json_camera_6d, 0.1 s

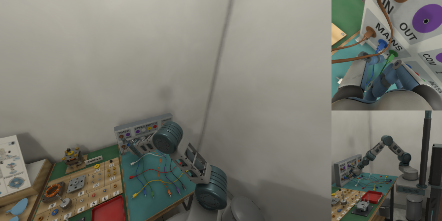R -238 282 868, -31 29 91, 90 -22 37, 21, tips 0 -22 157, -23 0 94, 0 18 157, 17 0 122. Base. Camera 761, 0 -86 -51
{"arm": {"position": [-0.238, 0.282, 0.868], "rotation": [-0.302, -0.934, 0.192, 0.903, -0.216, 0.372], "gripper": 0.021, "thumb": [0.000, -0.022, 0.157], "index": [-0.023, 0.000, 0.094], "middle": [0.000, 0.018, 0.157], "ring": [0.017, 0.000, 0.122]}, "base": [0.000, 0.000, 0.000]}

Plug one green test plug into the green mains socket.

{"arm": {"position": [-0.238, 0.283, 0.867], "rotation": [-0.303, -0.933, 0.193, 0.903, -0.216, 0.372], "gripper": 0.006, "thumb": [0.000, -0.008, 0.156], "index": [-0.024, 0.000, 0.099], "middle": [0.000, 0.009, 0.156], "ring": [0.024, 0.000, 0.108]}, "base": [0.000, 0.000, 0.000]}
